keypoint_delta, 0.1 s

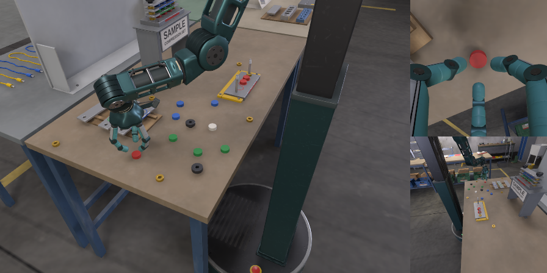R -229 589 659, 0 100 0, 2 0 -100, 37, tips 0 -27 153, 23 13 153, -23 13 153. Base. Camera 1442, -1 65 76, 100 2 0

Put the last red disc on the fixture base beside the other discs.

R500505501501501504501500495t500500500i500500500m500500500 B500500500
